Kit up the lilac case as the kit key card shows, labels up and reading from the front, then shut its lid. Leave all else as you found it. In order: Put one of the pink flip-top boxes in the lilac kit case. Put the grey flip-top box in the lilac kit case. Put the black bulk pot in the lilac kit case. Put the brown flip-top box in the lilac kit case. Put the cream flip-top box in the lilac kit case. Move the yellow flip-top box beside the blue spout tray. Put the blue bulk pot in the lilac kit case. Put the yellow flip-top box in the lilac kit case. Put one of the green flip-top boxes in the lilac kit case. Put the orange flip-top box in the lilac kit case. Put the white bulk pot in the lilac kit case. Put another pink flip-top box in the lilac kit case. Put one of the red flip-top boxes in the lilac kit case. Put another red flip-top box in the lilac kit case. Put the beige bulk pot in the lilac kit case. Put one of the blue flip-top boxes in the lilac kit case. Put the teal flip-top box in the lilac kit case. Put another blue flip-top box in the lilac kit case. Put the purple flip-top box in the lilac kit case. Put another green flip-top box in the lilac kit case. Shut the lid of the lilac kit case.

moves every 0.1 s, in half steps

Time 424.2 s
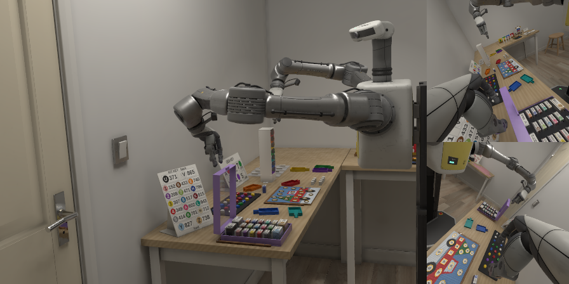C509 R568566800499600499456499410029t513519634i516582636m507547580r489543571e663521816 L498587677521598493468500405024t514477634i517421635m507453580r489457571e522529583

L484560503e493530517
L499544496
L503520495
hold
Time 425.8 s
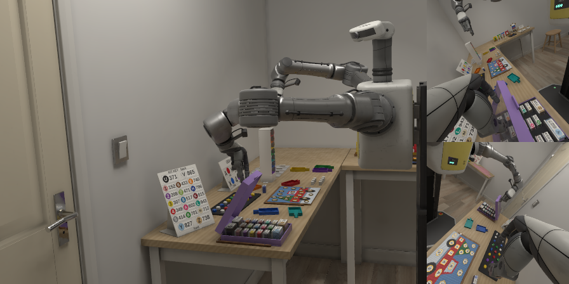C509 R569566799499600499456499410029t513519634i516582636m507547580r489543571e663521817 L522599667519598492469499405024t514477634i517421635m507453580r489457571e529530567

L558530477e512502479
L554534478
L552538479
L550540479
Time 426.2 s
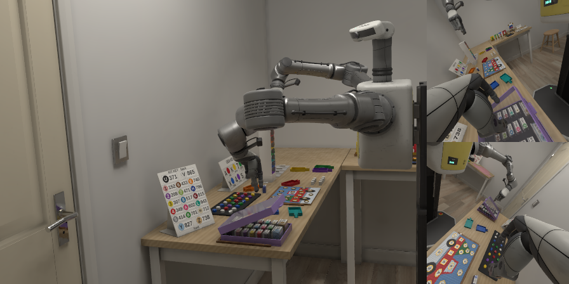C509 R569566799499600499456499410029t513519634i516582636m507547580r489543571e663521817 L535608662519598492469499405024t514477634i517421635m507453580r489457571e532531562

L548544480
L544548481
L541554482
L537556484
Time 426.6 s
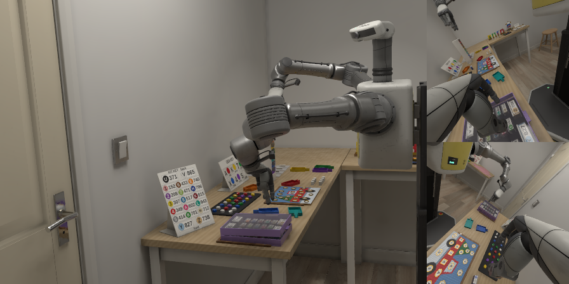C509 R569566799499600499456499410029t513519634i516582636m507547580r489543571e663521817 L544619658520598492468499405024t514477634i517421635m507453580r489457571e533536559

L534560487e498530501
L530564488
L524558490
L516548492
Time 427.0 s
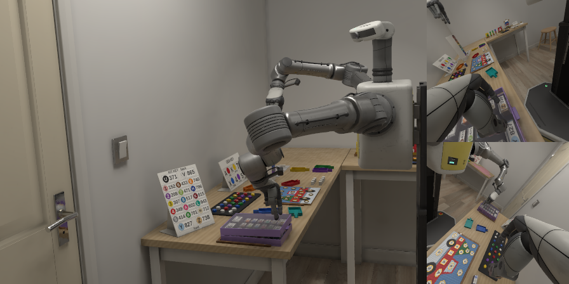C509 R569566799499600499456499410029t513519634i516582636m507547580r489543571e663521817 L549632656520598492468499405024t514477634i517421635m507453580r489457571e533543558

L511536494
L509530495
L505526496
L503526497t500498500i500502500
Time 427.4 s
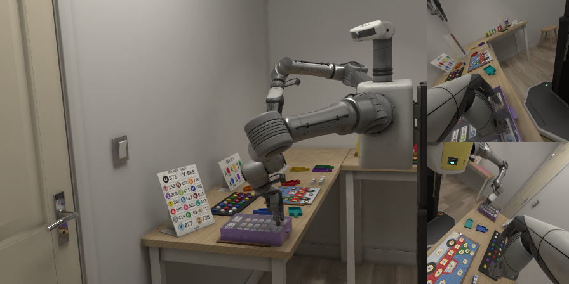C509 R569566799499600499456499410029t513519634i516582636m507547580r489543571e663521817 L550636656519598493469499405024t514478633i516422635m507453580r489457571e533547559

L503532495t500492499i500506499m500500497r500500498
L501540496t501487499i501510499r500500497
L500540494t501486498i501511498m500500496r500500497
Lt501485498i501510499m500500497r500500497
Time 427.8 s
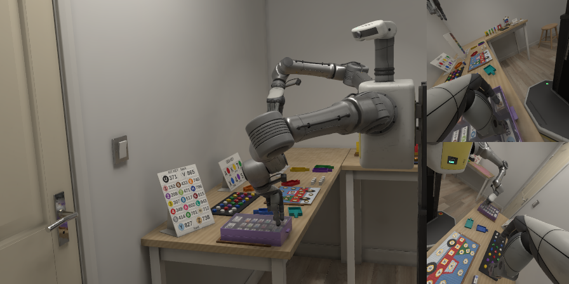C509 R569566799499600499456499410029t513519634i516582636m507547580r489543571e662521817 L550636657518598492469498405025t514479633i517424634m507453577r489457568e533547559

L495502497500500500500t501485498m500500497r500500497
Lt501487499m500500497r500500497
Lt499494500i500502500m500500497r500500497
Lt499498500m500500497r500499497
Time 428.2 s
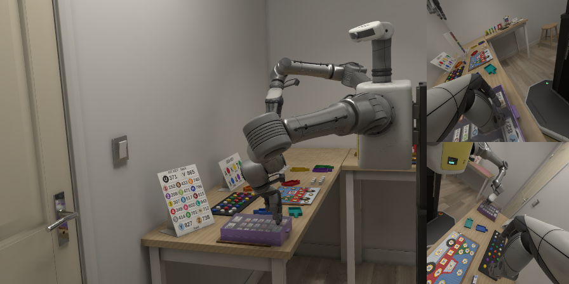C509 R568566799499600499457499410029t513519634i516582636m507547580r489543571e662522817 L549636657518598492469498405006t516465632i518434633m507453573r489456564e533548559

Lt499498500m500500497r500499497
L506496498t499500500
L502484499t497510502i499490503m500500501r500501501
L499468498t495527503i499473504m500502504r500501506
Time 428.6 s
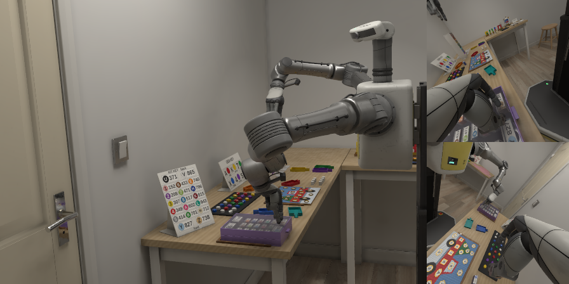C509 R569566799499600499456499410029t513519634i516582636m507547580r489543571e663521817 L550635657518598492469498405007t516466633i517432634m507453571r489456562e533547559

L501456497t495533502i499466502m500500508r500502507
L503450497t496528499i500473499r500501506
L502446499i500486498m500499506r500500504
L500446500t499506499
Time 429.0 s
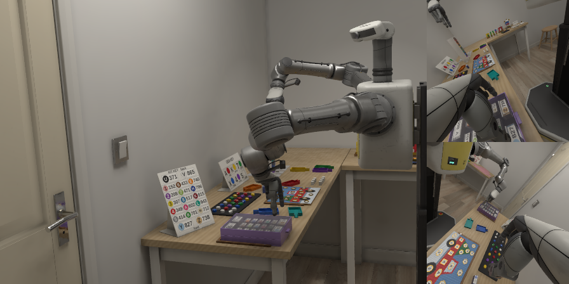C509 R569566799499600499456499410029t513519634i516582636m507547580r489543571e663521817 L550624656518598492469498405060t510501634i516397635m507453579r489457571e535540557

L502448499
L501454497
L501460497
L501466497e502474499
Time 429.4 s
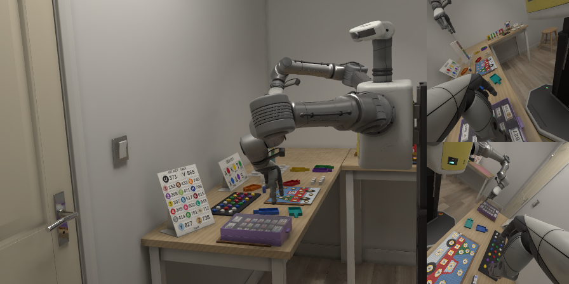C509 R569566799499600499456499410029t513519634i516582636m507547580r489543571e663521817 L550614656518598492469498405061t510502634i516396635m507453580r489457571e536534555

L502474499
L502484499
hold
hold
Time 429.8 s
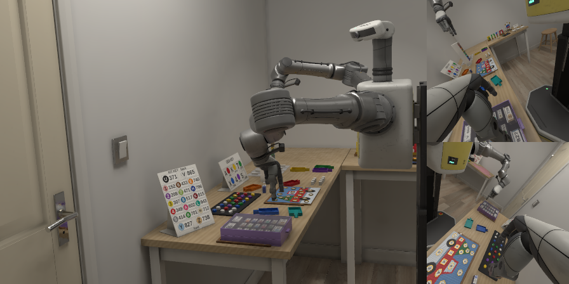C509 R569566799499600499456499410029t513519634i516582636m507547580r489543571e663521817 L550611656518598492469498405061t510502634i516396635m507453580r489457571e537531555

hold
hold
hold
hold
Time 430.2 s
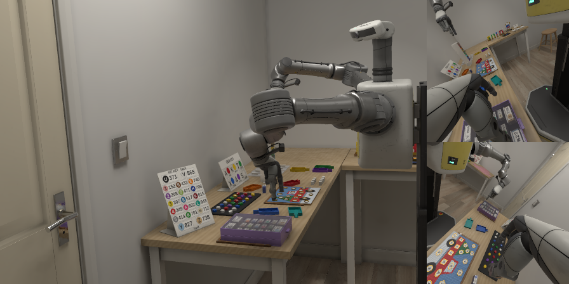C509 R569566799499600499456499410029t513519634i516582636m507547580r489543571e663521817 L550611656518598492469498405061t510502634i516396635m507453580r489457571e537531555

hold
hold
hold
hold
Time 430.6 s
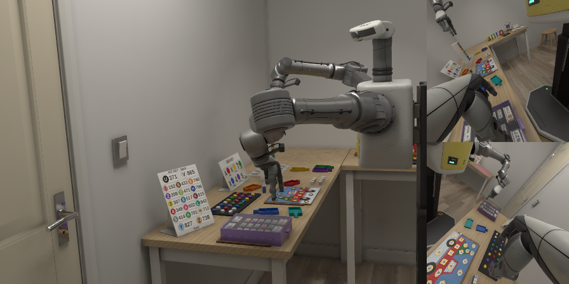C509 R569566799499600499456499410029t513519634i516582636m507547580r489543571e663521817 L550611656518598492469498405061t510502634i516396635m507453580r489457571e537531555

done
